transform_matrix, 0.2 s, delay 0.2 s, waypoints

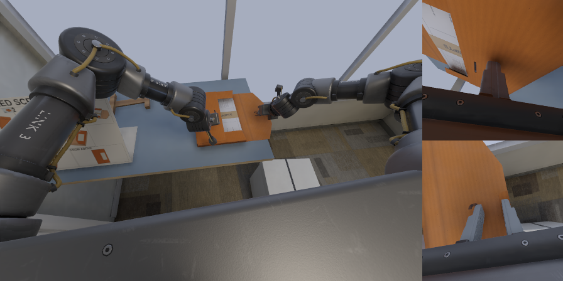R 596 -359 18, 57 -3 -82, -4 -100 1, 30. L 555 -74 48, 56 -25 -79, 8 97 -24, 0. Base. Camera 115 -11 626, 50 -8 -86, -16 -99 0
right matrix: 0.818 -0.037 0.574 0.596 -0.026 -0.999 -0.028 -0.359 0.574 0.008 -0.818 0.018; gripper: 0.030
left matrix: -0.822 0.078 0.564 0.555 -0.076 0.966 -0.245 -0.074 -0.564 -0.245 -0.789 0.048; gripper: 0.000
base: 0.000 0.000 0.000

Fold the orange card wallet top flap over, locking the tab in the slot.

right matrix: 0.817 -0.038 0.575 0.603 -0.112 -0.989 0.095 -0.406 0.565 -0.142 -0.813 0.038; gripper: 0.001
left matrix: -0.830 0.073 0.553 0.555 -0.073 0.969 -0.238 -0.074 -0.553 -0.238 -0.799 0.044
